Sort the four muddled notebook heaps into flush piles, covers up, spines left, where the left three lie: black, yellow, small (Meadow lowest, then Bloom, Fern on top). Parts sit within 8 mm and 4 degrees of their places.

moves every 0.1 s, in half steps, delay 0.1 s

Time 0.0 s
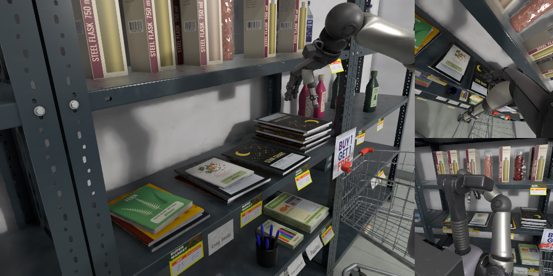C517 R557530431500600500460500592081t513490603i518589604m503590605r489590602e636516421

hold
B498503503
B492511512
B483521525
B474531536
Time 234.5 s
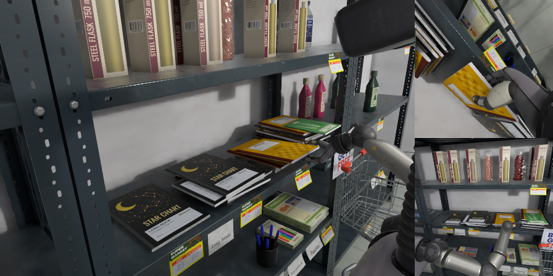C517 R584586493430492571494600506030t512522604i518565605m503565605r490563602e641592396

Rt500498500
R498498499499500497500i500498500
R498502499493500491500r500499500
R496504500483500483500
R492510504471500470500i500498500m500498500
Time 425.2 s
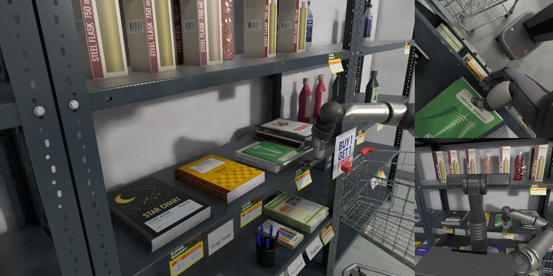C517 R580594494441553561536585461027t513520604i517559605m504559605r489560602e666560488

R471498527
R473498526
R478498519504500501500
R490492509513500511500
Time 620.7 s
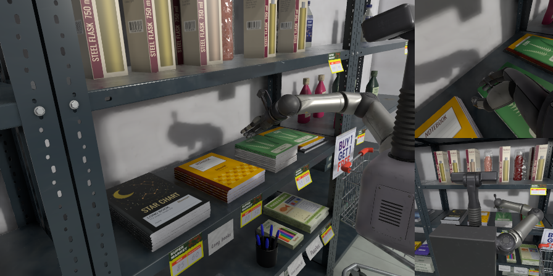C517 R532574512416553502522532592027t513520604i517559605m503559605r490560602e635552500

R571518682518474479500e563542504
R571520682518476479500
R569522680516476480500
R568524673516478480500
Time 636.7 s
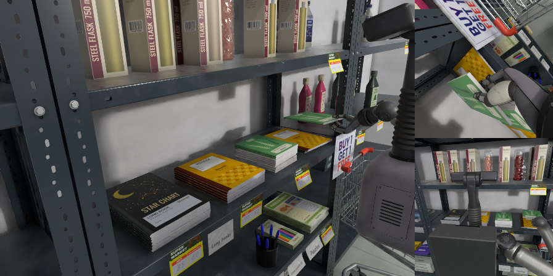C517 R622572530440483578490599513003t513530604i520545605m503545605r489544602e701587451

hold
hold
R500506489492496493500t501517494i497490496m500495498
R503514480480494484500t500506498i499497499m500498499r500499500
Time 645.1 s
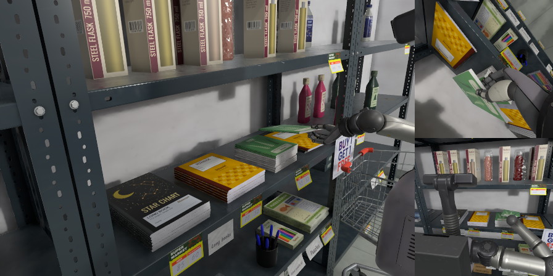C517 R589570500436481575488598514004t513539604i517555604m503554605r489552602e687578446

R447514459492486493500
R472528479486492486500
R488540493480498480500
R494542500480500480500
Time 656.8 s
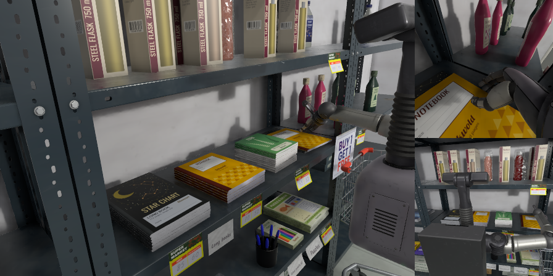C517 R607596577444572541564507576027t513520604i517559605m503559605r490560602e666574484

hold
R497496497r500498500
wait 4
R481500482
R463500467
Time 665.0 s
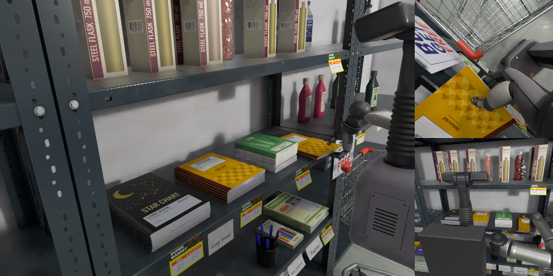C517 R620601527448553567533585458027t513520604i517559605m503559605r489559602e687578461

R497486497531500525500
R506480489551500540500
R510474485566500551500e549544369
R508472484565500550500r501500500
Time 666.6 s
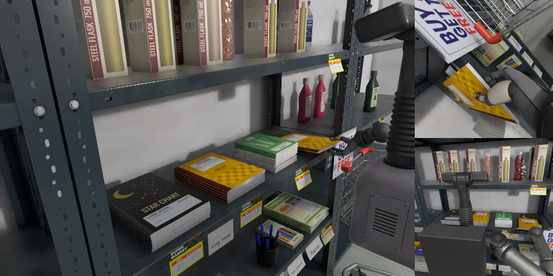C517 R620594526439492579495600507016t513531604i517560606m503560605r490560602e694589435

Rt499504500
Rt500502499i500497499
Rt502512495i500490498m500496499r500498499
Rt503523487i500483495m501492497r500496499
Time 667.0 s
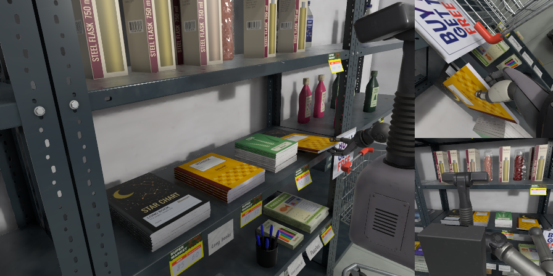C517 R620594526439492579495600507011t512536604i517559606m503560605r490560602e694589435

Rt505529480i499479492m501490496r500495499
Rt504527482
Rt504526483i499479492m500491497r500496499
hold
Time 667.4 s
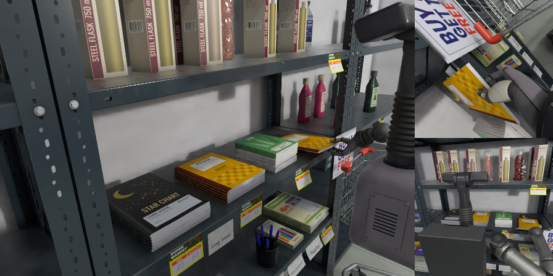C517 R620594526439492579495600506004t513541602i516556605m504557604r490557602e694589435

Rr500496499
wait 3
R498494499
R498482499501500503500
R498464499505500504500
R499438497508500507500
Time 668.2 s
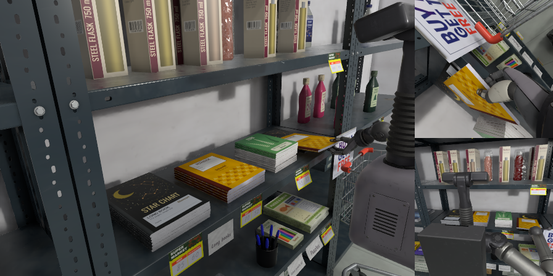C517 R620593526439492579495600507004t513540602i516556605m503557604r489556601e694589436

R499416497510500508500
R497400497511500511500
R497394497513500511500
R499404497513500511500
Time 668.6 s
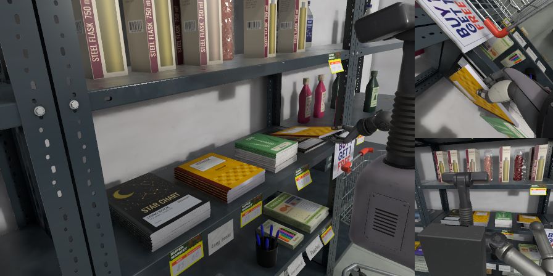C517 R620579526440485578491599512004t513539603i516556605m503557604r489556601e694589438

R499422497512500509500
R498450499
hold
hold
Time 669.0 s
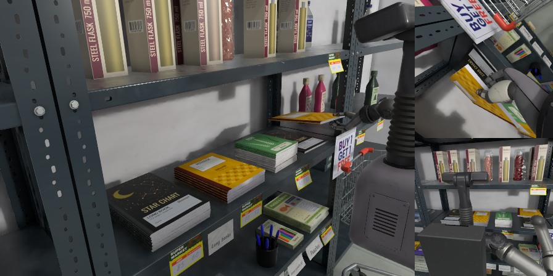C517 R620566526441479578487598517004t513539603i516556605m503557604r489556601e693589442

hold
hold
B499500500
R494498504 B497500500
R488498508 B494500500
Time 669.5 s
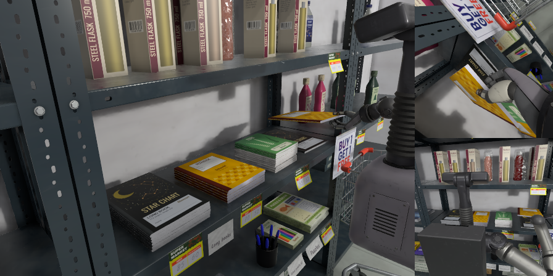C517 R620566526441478578487598517004t513539603i516556605m503557604r489556601e693589442

R484498513 B491500500
R481498516 B488500500
R480498518 B486501501
R477496521e495480526 B485501501
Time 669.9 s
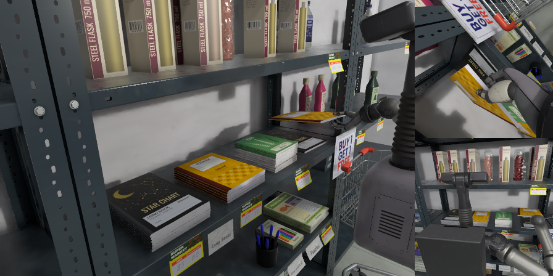C517 R621566525441478577487598517004t513539603i516556605m503557604r489556601e695588442

R475496521e495484526 B486500500
R475498521e492488527 B487500500
R480498520e494492521 B488500500
R481498516 B490500501
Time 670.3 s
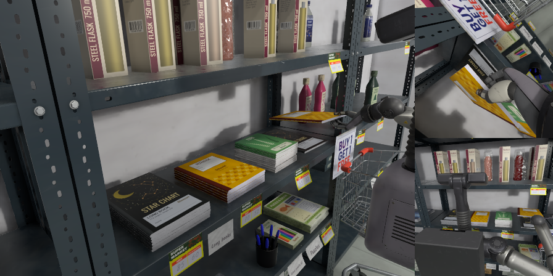C517 R621566525441478577487598517004t513539603i516556605m503557604r489556601e698585443

R485498511 B493500500
Rt503527482m500493498
R494498504501500503500
hold
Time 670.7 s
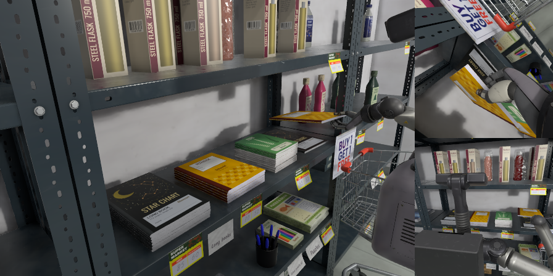C517 R621566525441478577487598517005t513539603i516556605m503557604r489556601e699583444

hold
hold
R493498497
R457498488
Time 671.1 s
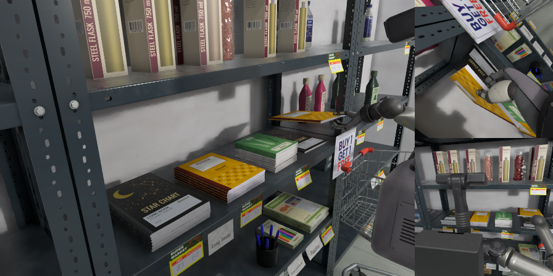C517 R621566526441478577486598517005t512539603i515556605m503557604r489556601e699584444

R415498477502498501500
R370498464502496501500
R344498454502494501500
R336498443501494503500
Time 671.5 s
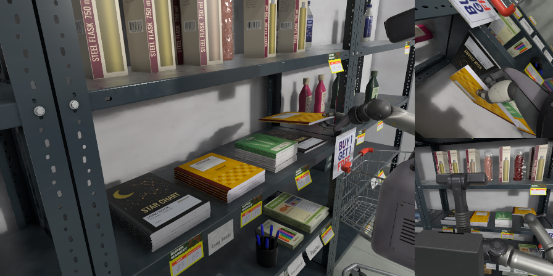C517 R606566522440478577486598517005t512539603i515556604m503557604r489556601e696581451

R342498430501494503500
R361498416501494503500
R379496408
R391496404501494503500
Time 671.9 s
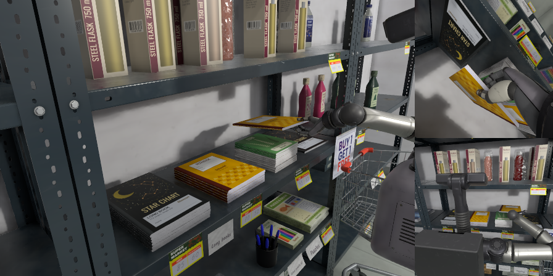C517 R579566510437478574486598517005t512539603i515556604m503557604r489556601e680574470

R395496403e381466562
R398498402502494501500e369470553
R397498398502494501500
R402498380502494501500
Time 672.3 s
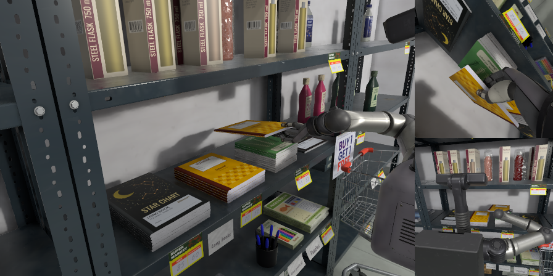C517 R561566494435478573485597517005t512539603i515556604m503557604r489556601e660568482

R407498361501494503500
R419498339501494503500
R431498331501494503500
R448498348502494501500e353430449
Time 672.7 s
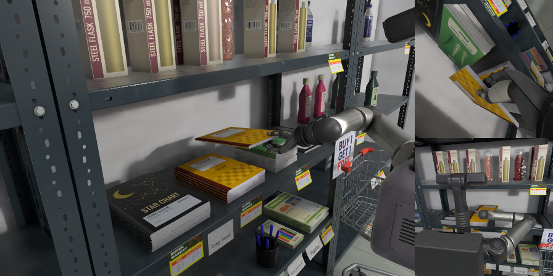C517 R547566474433477571484597516005t512539603i515556604m503557604r489556601e632560485

R465500382e398424442
R481516431498496499500e449436453
R492538469493498495500e479464475
R496566492489498489500e489498494
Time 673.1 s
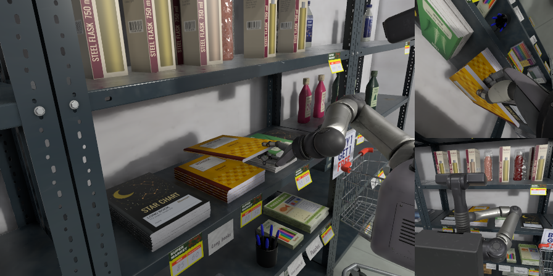C517 R539568452431478569485598515005t512539603i515556604m503557604r489556601e611548477

R498584499488500487500
R498582499488500487500
R498568499491500490500
R500540500
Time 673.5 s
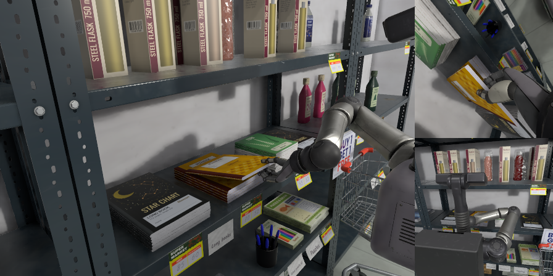C517 R539581452430489570492599508004t512539603i515556604m503556604r489556601e609550477

R500520500497500497500t503521488i501484495m500495499
Rt501507497i501495499m500498500r500499500
Rt500499500i500501500m500501500r500501500
Rt500497500i499502500m500502500r500502500
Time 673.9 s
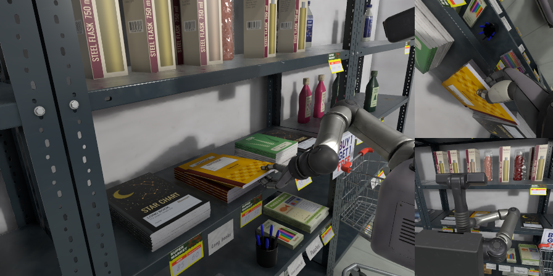C517 R539585452429492570494600506005t512539603i516556605m503557605r489556602e608552478

Rt500497500i499503500m500503500r500503500
Rt500496500i499503500m500504500r500504500
Rt500486501i501506500m501507500r500505500
Rt500485502i501506500m501507500r500504500
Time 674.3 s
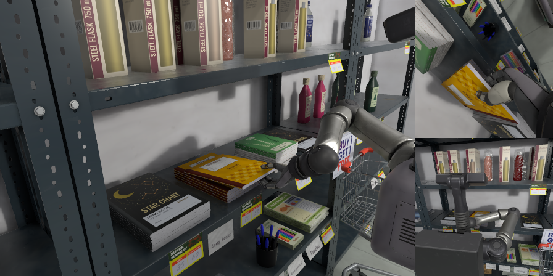C517 R539585452429492570494600506014t512535603i515561605m503561605r489561602e608552478

Ri502505500r500503500
Rt500493501i502503500m500501500r500502500
Ri502501500m500497500
Ri501499500m500496500
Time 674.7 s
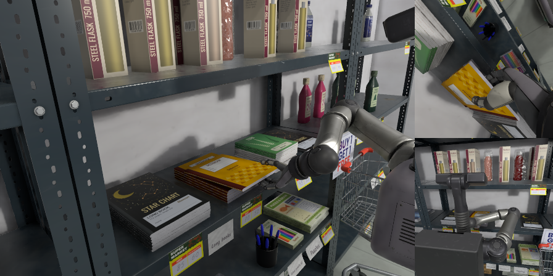C517 R539585452429492570494600506033t512521605i517567605m503567605r489566602e608552478

R501500498498500499500i500498500m500495500r501499501
R498502499492500493500i500496500
R497506501483500483500i500495500m500496500r500498500
R494510504471500470500i500494500m500496500r500496500
R492516505459500457500i500495500r500495500
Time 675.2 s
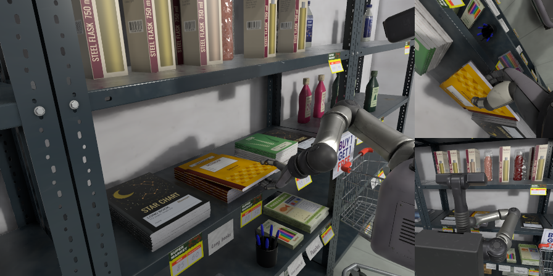C517 R538586452429497571498600502031t512520605i518564605m503564605r490565603e609553478

R489518507452500450500i500495500m500497500r500496500
R488518508451500449500
R491516507458500459500m500500501
R494512504467500468500m500502500
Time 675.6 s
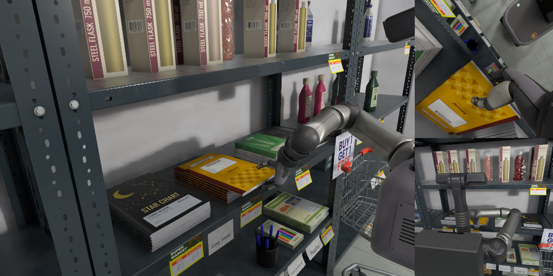C517 R537591453434534567524594476027t512520605i518560605m503560605r490561602e610555479

R501506496481500482500m500501500
R511502489491500490500i499500500m500498499
R520500480i500501500
R528498472m500498500e502502501
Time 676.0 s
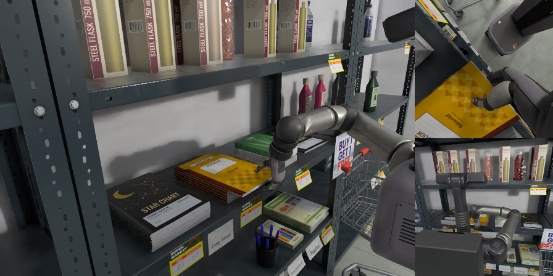C517 R537593454440552560537585463027t512520605i518558605m503561605r490560602e609556479

R528498472
R524500475
R515500482
hold
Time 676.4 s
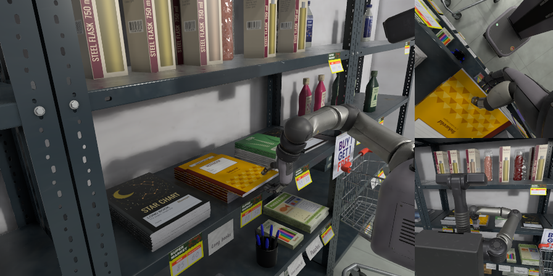C517 R541593449440553560538585462026t512520605i518559605m503559605r490560602e610556480

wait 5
R501500498
hold
hold
R496490475493486491500
R489480455484470481500
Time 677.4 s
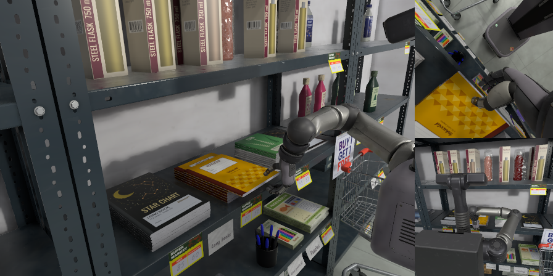C517 R543593448440553560538585462026t512520605i518559605m503559605r490560602e610556480

R466474455478458473500
R447474471479458471500
R442482500486470480500
R448490519
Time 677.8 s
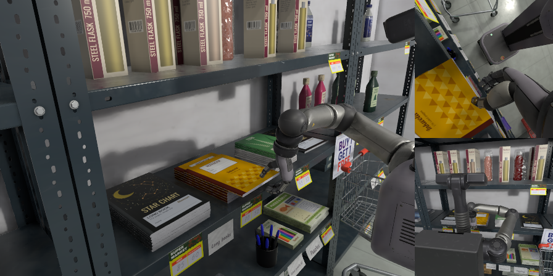C517 R539590442438565544553576463026t512520605i518559605m503559605r490560602e604556477

R458496533
R460498538
R460500538
R464500533
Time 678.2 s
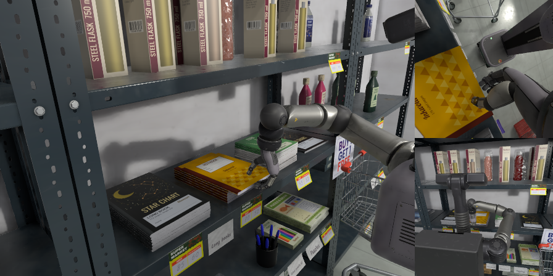C517 R530589446439571535561571465027t512520605i518560605m503559605r490560602e600556475

R471500526
R480498518
R488498510
R497498503
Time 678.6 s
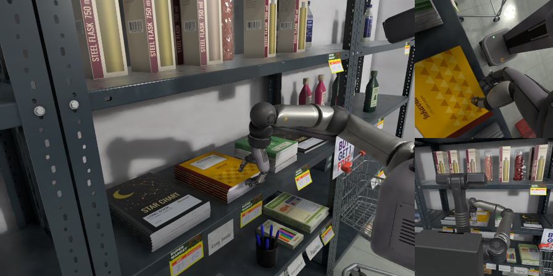C517 R525589451439571535561571465027t512520605i518560605m503559605r490560602e599556474

R504494495
R514486486503502503500i499499500e504496501
R525464473513514518500e516484504
R533444463525526537500
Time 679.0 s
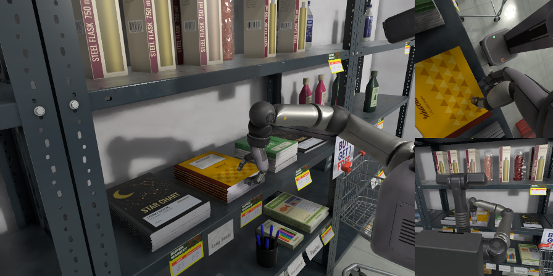C517 R525588451438570536561571465026t512520605i518559605m503559605r490560602e599556474

R537430458536538552500
R534432461542542554500i501500500
R521452472532530540500
R510476485518516522500
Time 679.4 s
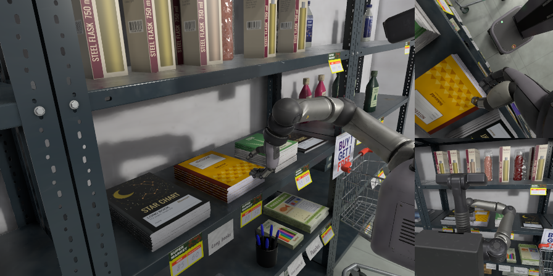C517 R530577446433545559535589471026t512520605i517559605m503559605r490560602e603548473

hold
hold
hold
hold
